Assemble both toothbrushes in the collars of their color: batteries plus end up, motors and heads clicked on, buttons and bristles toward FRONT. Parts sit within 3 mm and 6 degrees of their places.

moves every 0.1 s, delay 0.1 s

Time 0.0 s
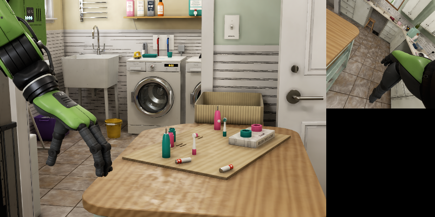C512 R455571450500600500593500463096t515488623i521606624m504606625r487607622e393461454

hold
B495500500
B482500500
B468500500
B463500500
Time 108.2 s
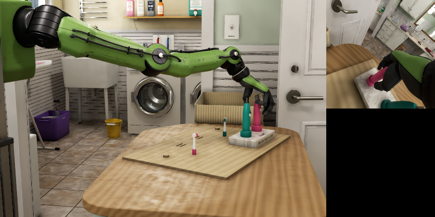C512 R580588647501600499600499495040t514519624i524574625m506575626r490542561e489538614

R500499500r500499504
R500498500
R499491499499501500500
R498482497
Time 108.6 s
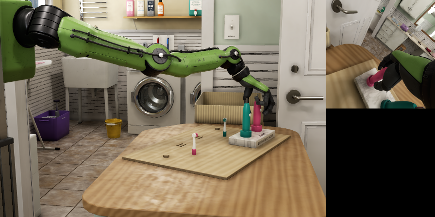C512 R580587647501600499600499495040t515519624i523574625m506575626r490540566e489538614

R498472494498501500500
R498464492498501501500
R497457489498502501500
R495456485499505500500
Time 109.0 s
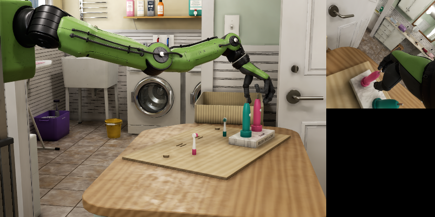C512 R579574644500600496600499493040t515519624i523574625m506575626r490540566e490537612

R493468473498510501500
R491484463497515502500
R490494457496517501500
R489498456495517501500
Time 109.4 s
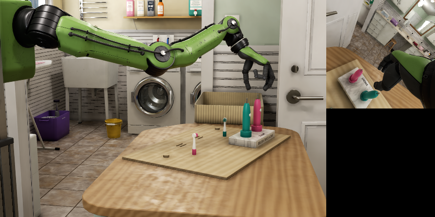C512 R576562632498600493597500476040t515519624i523574625m506575626r490540566e492537606

R489500459494516501500
R489500464495515501500
R491500470495512501500
R493500477496509501500
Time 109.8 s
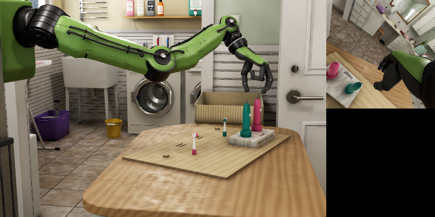C512 R571562615495599486589498454040t515519624i523574625m506575626r490540566e492539596

R496501487498505501500
R498500495499502500500
hold
hold
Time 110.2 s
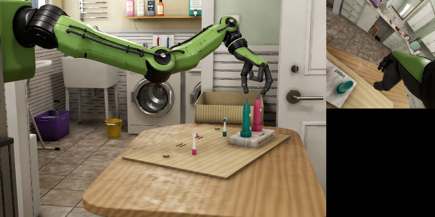C512 R569562610493598484586497449040t515519624i523574625m506575626r490540566e493540592

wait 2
B500500504
B500500516
R500500501 B500500534
R499500503 B500500551
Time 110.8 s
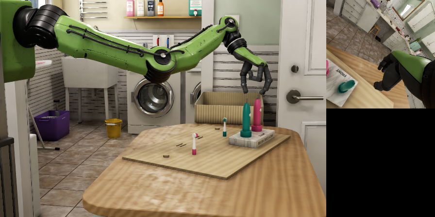C512 R569562613494598484587498450040t515519624i523574625m506575626r490540566e493540594

B500500562
R498500503 B500500567
B500500567
B500500561
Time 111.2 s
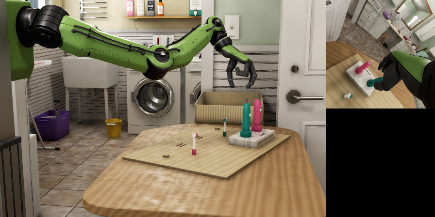C512 R562562649496599483594498466040t515519624i523574625m506575626r490540566e490540616

R500499499500500500500 B500500551
R501499499 B500500536
B500500519
R501499498
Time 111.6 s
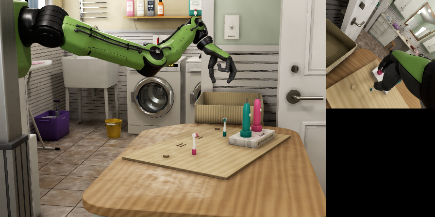C512 R551562679499598483598498481040t515519624i523574625m506575626r490540566e485540635

R502500498
R501500499
hold
hold
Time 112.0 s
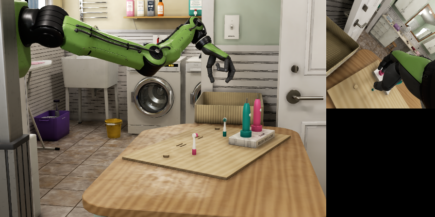C512 R551562679499598483598498482040t515519624i523574625m506575626r490540566e485540636

Ri500501500
Rt500496501i500506501m500494497
Rt499486502i497517502m499479485
Rt500476500i495525500m499473468
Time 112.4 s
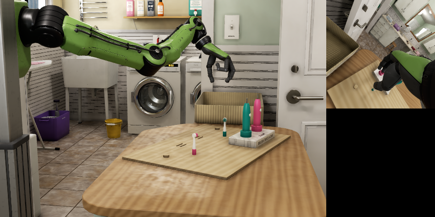C512 R551562679499598483598498482042t515517625i523577626m506571624r490540566e485540636

Rt500474498i494525497m500476456
Rt500481497i494515496m501488468
Rm501497484
Rt500497499m501499494
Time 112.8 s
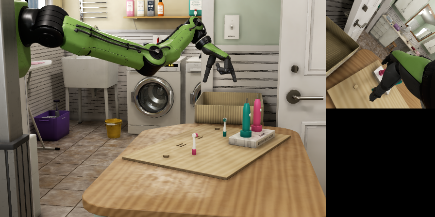C512 R551562679499598483598498482069t515490624i516604624m506543580r490540566e485540636

Rm500500496
hold
hold
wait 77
R501505493499503499500t500513501i500485502
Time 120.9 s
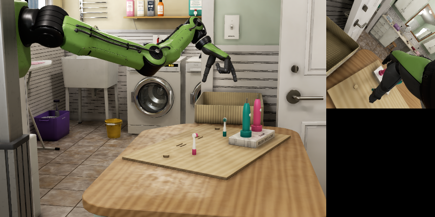C512 R551562679499598483598498482071t515488623i515605623m506543575r490540566e485540636

R503512485498507499500t500517501i500481502
R504518478497511498500t500515501i500483501
R504522474496513497500t500512500i500487500
R504525471496514497500t500514500i500488500
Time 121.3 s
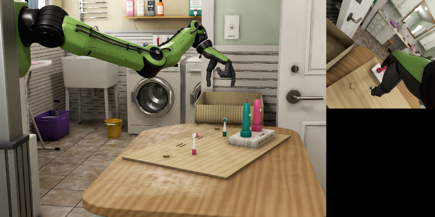C512 R552567674499598480596495473047t515503624i515588625m506543575r490540566e485541633

R504526469495515497500t500514500i500487500
R502526470496515497500t500511500i500488500
R502524473496513497500t500509500i500495500
R501522478497511497500t500508500i500495500
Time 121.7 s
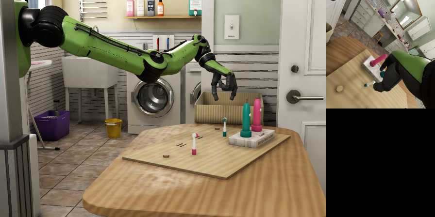C512 R553578661498597474588489453025t515518624i515573625m506543575r490540566e486545627

R500520483498509497500t500499500m500501499
R499517489499507498500t501504499i501491499m500501498r500500499
R499512494500504498500t500501500i500499500m500501500r500500501
R499506497500502499500t500507499i500496499m500500499r500500499
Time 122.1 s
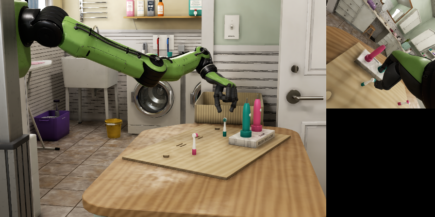C512 R553587653498596472580484442018t515522624i516568625m506544574r490540566e485547625

Rt500501500i499502500m500500501r500500501
Rt500502500i500497500r500500499
Rt501506499i501492499m500500498r500500498
Rt500502500i500499500m500500501r500500501
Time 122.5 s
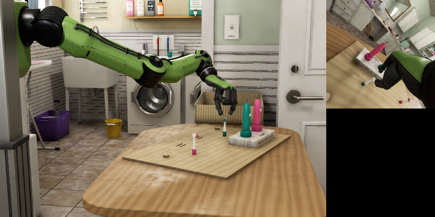C512 R553588652499596472579484441013t515527624i515566625m506544574r490540566e485548624

Rt500498500i499504500m500500501r500500501
Rt499496501i499506501
hold
R500501500
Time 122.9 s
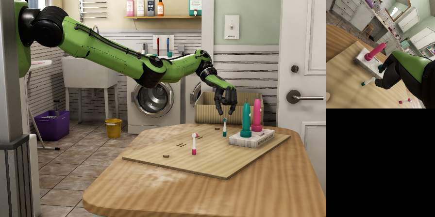C512 R553588653499596472579484441013t515527624i515566625m506544574r490540566e485548624

R500507500
R499514501500499500500
R499519501500498500500
R499521500500497499500
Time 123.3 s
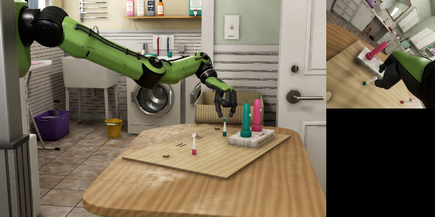C512 R553591653499596472579484441014t515526624i515567625m506544574r490540566e484549625

R499519500500497500500
R500514500500498500500
R500506500500499500500
hold
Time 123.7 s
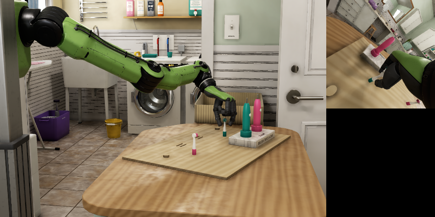C512 R553599653500596472581484444014t515526624i515567625m506544574r490540566e483552624

hold
R500500500
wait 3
Rt500506500i500495500
hold
Rt500506500i500495500
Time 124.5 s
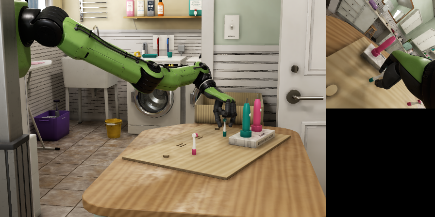C512 R553599653500596472582484444013t515527624i515566626m506544574r490540566e483552624

Rt500505500i500494500
Rt500505500i500495500
Rt500505500i501494500
Rt500505500i501494500
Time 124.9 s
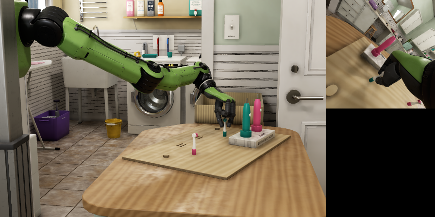C512 R553599653500596472582484444002t515534625i516559626m506544574r490540566e483552624

Rt500505500i501494500
Rt500502499i500497499
Rt501506497i501495497m500500498r500500498
Rm500500497r500500497
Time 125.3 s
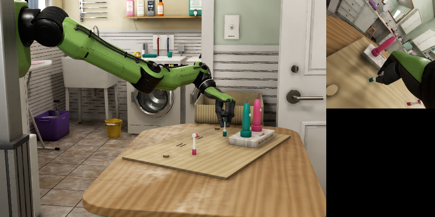C512 R553599653500596472582484444000t514536625i516555627m506544574r490540566e483552624

Rt502507498i501498498m500500497
Rt501505499i500497499m500500497r500500497
Rm500500497r500501498
Rr500501498
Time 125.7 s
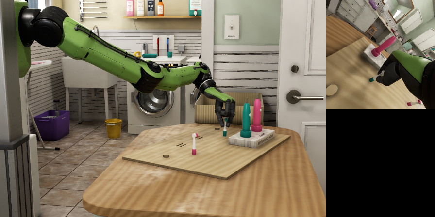C512 R553599653500596472582484444000t515537624i516556626m506544571r490540563e483552624

R500495500
R500487500499500500500
R499480505499498502500
R496478514499493504500
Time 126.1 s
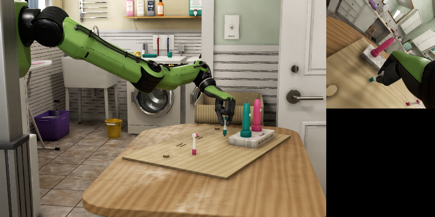C512 R553597653500596471582483445000t515537624i516556626m506544569r490541561e483552624

R490478525500488507500
R485478534501485508500
R482479540502484509500
R480481542503483509500
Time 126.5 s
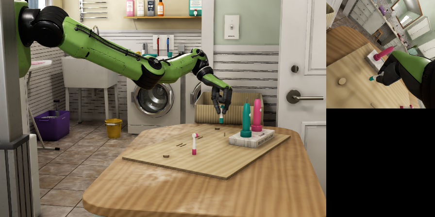C512 R549588662496596471590491458000t515537624i516556626m506544569r490541561e483549628

R478483543504483508500
R477483543504483507500
R476483542504483507500
R475483542504482506500
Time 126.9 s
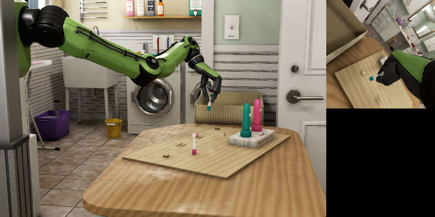C512 R541580681491596474598504482000t515537624i516556626m506544569r490541561e480548636

R474484542504482506500
R473484541504482505500
R472483540503482504500
R471482539503482504500
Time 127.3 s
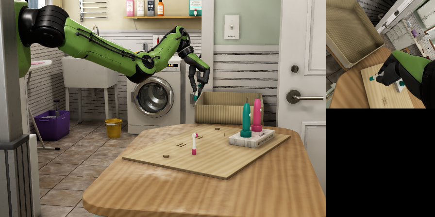C512 R530573699490597477599512509000t515537624i516556626m506544569r490541561e476547646

R471483537503483503500
R473485534503484502500
R477487529503486502500
R481489524502488501500t502504499m500500499
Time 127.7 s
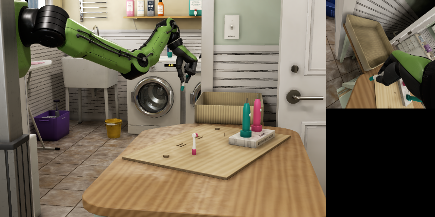C512 R518566715491597479593516534000t515537624i516556626m506544569r490541561e470545656

R486492516501492501500
R494496507
R499499502501499500500
hold
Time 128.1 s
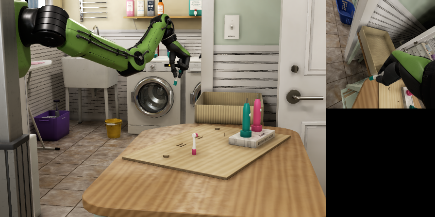C512 R513563722492598480587516546000t516537624i516556626m506544568r490541561e467543660

R500501500500500500500
hold
hold
B500500495
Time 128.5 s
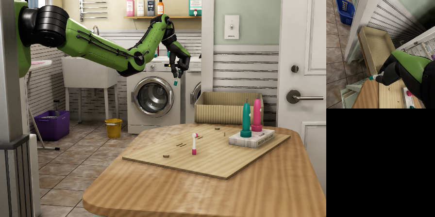C512 R513563722493598480587516546000t516537624i516556626m506544568r490541561e467544660

B500500485
B500500473
R501499498 B500500463
B500500453
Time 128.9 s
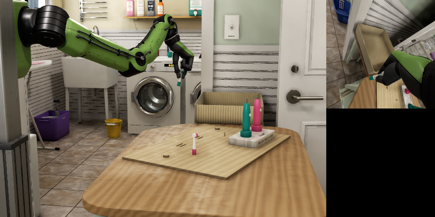C512 R518563716492598480589516542000t516537624i516556626m506544568r490541561e469544656

R501500499 B500500444
B500500437
B500500432
R500499499t499504499 B500500427
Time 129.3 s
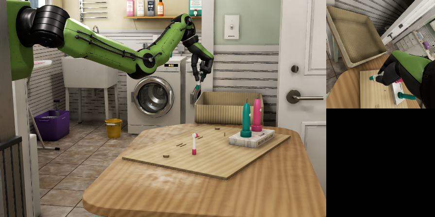C512 R536563690489598482595516527000t516537624i516556626m506544568r490541561e478544638

B500500422
B500500420
B500500419
B500500420
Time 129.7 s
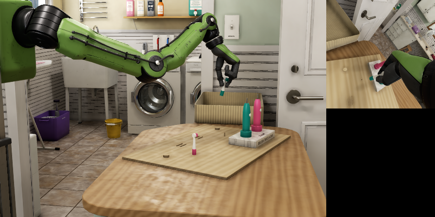C512 R554563649485598485599516505000t515537624i516556626m506544568r490541561e486544612

B500500422
B500500427
B500500432
B500500438
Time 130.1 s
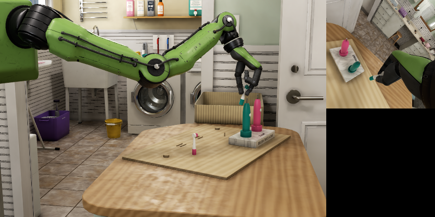C512 R562563604482598489597516482000t515537624i516556626m506544568r490541561e487544584

B500500446
R499500501 B500500454
B500500464
B500500475
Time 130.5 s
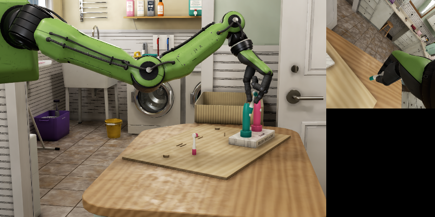C512 R561563571480598492593516466000t515537624i516556626m506544568r490541561e484544564

R500500501 B500500486
R500500502
hold
Ri501495498
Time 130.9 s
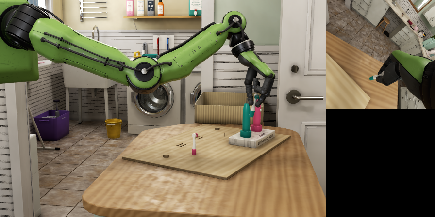C512 R560563562480598493591516462000t515537624i516556626m506544568r490541561e483544558

hold
hold
hold
hold
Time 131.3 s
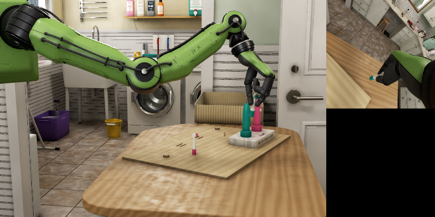C512 R560563562480598493591516462000t515537624i516555625m506544568r490541561e483544558

R501498510500496499500
R503496520500491498500
R504495530500487497500
R504494537500485497500
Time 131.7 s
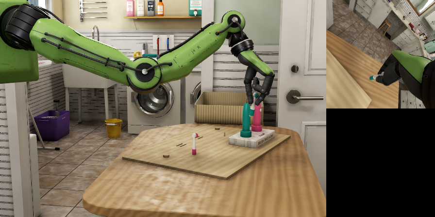C512 R561562566482598492594515468000t515537624i516555625m506544568r490541561e483544560

R504493542500483496500
R504493545500482496500
R504493545500482496500
R503493545500482495500
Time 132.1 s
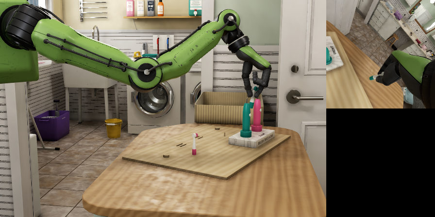C512 R563559583490599488599509492000t515537624i516555625m506544568r490541561e483544569

R503493546500482495500
R502493546499482495500
R502494546499482494500
R502495546499482494500
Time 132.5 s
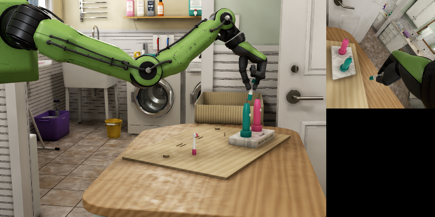C512 R565557602500599485598503518000t515537624i516555625m506544568r490541561e482543579

R501497543498483494500
R500498539498484494500
R500502531498487495500
R500505524498490496500
